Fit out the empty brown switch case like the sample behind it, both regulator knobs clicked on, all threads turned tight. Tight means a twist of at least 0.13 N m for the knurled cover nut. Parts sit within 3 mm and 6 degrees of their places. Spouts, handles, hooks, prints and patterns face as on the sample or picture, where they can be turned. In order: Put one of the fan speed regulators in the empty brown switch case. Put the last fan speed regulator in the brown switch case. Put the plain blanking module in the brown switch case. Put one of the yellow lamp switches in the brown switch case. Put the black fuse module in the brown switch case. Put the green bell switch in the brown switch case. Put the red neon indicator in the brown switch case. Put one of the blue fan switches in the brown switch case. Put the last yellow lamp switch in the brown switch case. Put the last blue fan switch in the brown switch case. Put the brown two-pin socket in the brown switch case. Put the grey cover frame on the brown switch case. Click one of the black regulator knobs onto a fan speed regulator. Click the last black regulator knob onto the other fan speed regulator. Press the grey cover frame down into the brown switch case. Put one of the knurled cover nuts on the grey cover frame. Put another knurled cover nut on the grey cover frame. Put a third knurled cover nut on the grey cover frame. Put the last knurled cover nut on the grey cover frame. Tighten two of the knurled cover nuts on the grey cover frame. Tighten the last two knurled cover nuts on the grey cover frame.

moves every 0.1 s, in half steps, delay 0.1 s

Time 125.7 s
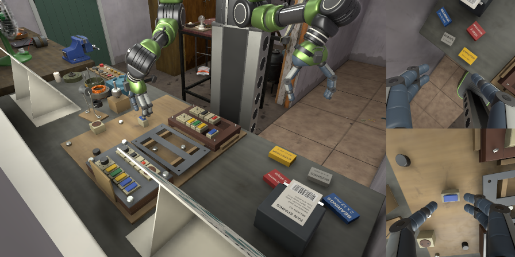C537 R448622446500600500566500425050t500466645i512533647m488533646e481551515 L586587404512595471404519522080t500549646i512452647m488452647e556545491

R501500503
hold
hold
R502514501
R503526502500498500500
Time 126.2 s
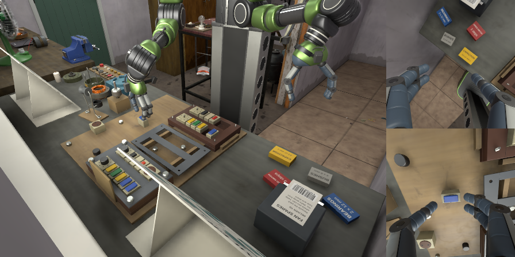C537 R448622446500600500566500425050t500466645i512533647m488533646e481551515 L586587404512595471404519522080t500549646i512452647m488452647e556545491

R503534502
R503532502t500504500i500495499m500496500
R502524501m500495500
R502514501t500504500i500495500
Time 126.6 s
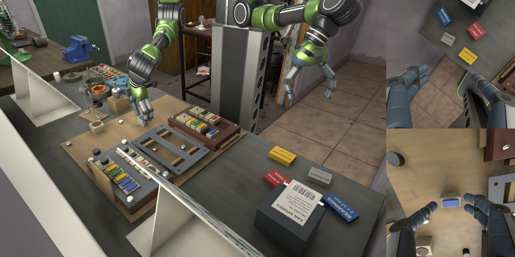C537 R449628446500600500566500425049t500466645i512532647m488533646e480551514 L586587404512595471404519522080t500549646i512452647m488452647e556545491

Rt500504500i500496500m500495500
R501502503t500504500i500496500m500495500
Rt500501500i500499500m500499500
Rt500505499i500496499m500497499
Rt500509497i500493498m500493498
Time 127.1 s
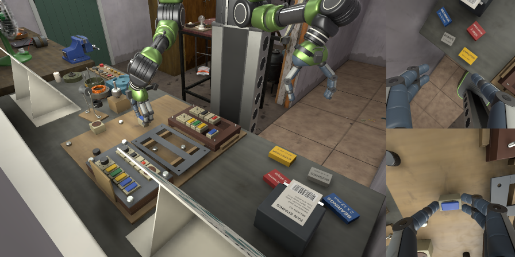C537 R449629446500600500566500425040t500471645i512527646m488528647e480551514 L586587404512595471404519522080t500549646i512452647m488452647e556545491

Rt500510497i500492498m500492498
R499488502t500511497i500492498m500491498
R501466503t500510498
R508438498497504501500
R525412493490510501500
